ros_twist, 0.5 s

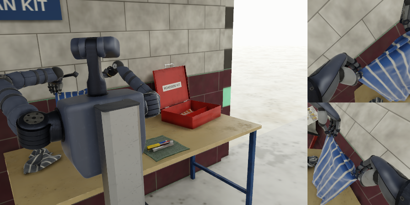R 707 -238 394, 32 22 -92, 76 53 38, 0, tips 16 49 121, 23 59 126, 4 52 124, -12 50 121, -27 52 109. L 706 -13 398, 39 -6 -92, -91 13 -39, 0, tips 17 -43 122, 21 -59 125, 4 -55 124, -12 -52 121, -27 -54 110. Base. Camera -813 329 697, 80 -54 -25, -56 -82 -4

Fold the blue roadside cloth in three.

right_twist: {linear: {x: -0.102, y: -0.001, z: -0.066}, angular: {x: -0.06, y: 0.07, z: 0.00}}
right_gripper: {position: 0.000}
right_thumb: {thumb_x: 0.000, thumb_y: 0.000, thumb_z: 0.000}
right_index: {index_x: 0.000, index_y: 0.000, index_z: 0.000}
right_middle: {middle_x: 0.000, middle_y: 0.000, middle_z: 0.000}
right_ring: {ring_x: 0.000, ring_y: 0.000, ring_z: 0.000}
right_little: {little_x: 0.000, little_y: 0.000, little_z: 0.000}
left_twist: {linear: {x: -0.099, y: -0.001, z: -0.068}, angular: {x: 0.01, y: 0.08, z: 0.00}}
left_gripper: {position: 0.000}
left_thumb: {thumb_x: 0.000, thumb_y: 0.000, thumb_z: 0.000}
left_index: {index_x: 0.000, index_y: 0.000, index_z: 0.000}
left_middle: {middle_x: 0.000, middle_y: 0.000, middle_z: 0.000}
left_ring: {ring_x: 0.000, ring_y: 0.000, ring_z: 0.000}
left_little: {little_x: 0.000, little_y: 0.000, little_z: 0.000}
cmd_vel: {linear: {x: 0.000, y: 0.000}, angular: {z: 0.000}}
